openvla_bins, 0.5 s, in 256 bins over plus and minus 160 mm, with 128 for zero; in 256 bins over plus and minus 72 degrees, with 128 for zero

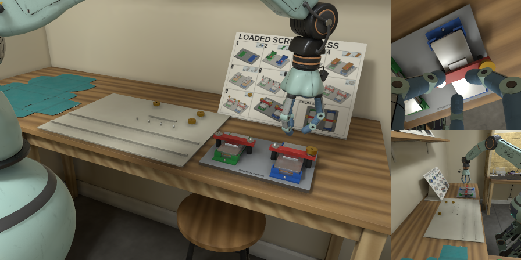R 246 -7 780, -2 90 43, 19 42 -88, 31, tips 0 -24 146, 21 10 146, -20 14 146. Base. Camera 424, 3 -90 -42

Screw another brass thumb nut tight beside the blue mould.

60 101 181 129 72 101 60 128 127 129 128 128 128 128 128 128 128 128 128
